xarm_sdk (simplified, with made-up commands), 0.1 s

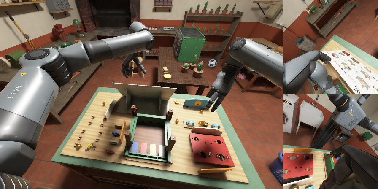R 531 -297 326, 1 0 -100, -80 60 -1, 96, tips 17 -13 122, 29 106 123, 6 107 125, -13 40 67. L 667 117 363, -6 -34 -94, -17 -92 35, 96, tips 17 13 122, 29 -106 123, 6 -107 125, -13 -40 67. Base. Head 7 44. Camera 132 11 710, 72 9 -69, 13 -99 0
right.set_servo_cartesian([531.2, -297.2, 326.0, -179.6, 0.3, -126.7])
right.set_gripper_position(850)
right.move_thumb(16.9, -13.0, 121.8)
right.move_index(29.1, 106.0, 123.5)
right.move_middle(5.6, 107.0, 124.6)
right.move_ring(-13.1, 39.9, 66.8)
left.set_servo_cartesian([667.3, 117.3, 362.8, 159.7, -0.1, -10.7])
left.set_gripper_position(850)
left.move_thumb(16.8, 13.0, 121.8)
left.move_index(29.1, -106.0, 123.5)
left.move_middle(5.6, -106.9, 124.6)
left.move_ring(-13.1, -40.1, 66.8)
base.move(0.0, 0.0, 0.0)
head.move(7.4, 43.7)

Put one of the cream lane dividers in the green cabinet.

right.set_servo_cartesian([530.9, -300.4, 329.8, -179.6, 0.3, -123.7])
right.move_thumb(16.9, -8.0, 122.8)
right.move_index(29.1, 102.0, 124.5)
right.move_middle(5.6, 102.0, 124.6)
right.move_ring(-13.0, 39.9, 66.7)
left.set_servo_cartesian([667.2, 117.3, 362.8, 159.7, -0.1, -10.7])
left.move_thumb(16.8, 12.6, 122.0)
left.move_ring(-13.0, -40.1, 66.7)
base.move(0.1, 0.0, 0.0)
